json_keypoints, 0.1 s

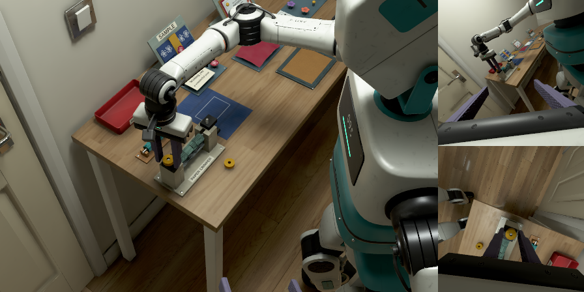R 525 -130 936, 0 0 -100, 93 -36 0, 39. L 317 251 1059, 23 -90 -37, -95 -12 -30, 128. Base. Camera 384 616 1956, 1 -61 -79, -100 -2 0
{"right": {"points": [525.9, -129.6, 1056.0, 497.8, -119.2, 936.1, 552.8, -140.5, 935.9]}, "left": {"points": [289.1, 359.4, 1102.9, 246.6, 242.6, 1036.3, 386.6, 259.9, 1081.0]}, "base": [0.0, 0.0, 0.000]}

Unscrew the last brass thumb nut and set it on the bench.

{"right": {"points": [525.0, -129.6, 1056.3, 506.7, -107.1, 936.2, 544.0, -152.6, 936.4]}, "left": {"points": [288.8, 359.5, 1103.1, 246.3, 242.7, 1036.5, 386.3, 260.0, 1081.2]}, "base": [-0.1, 0.0, 0.000]}
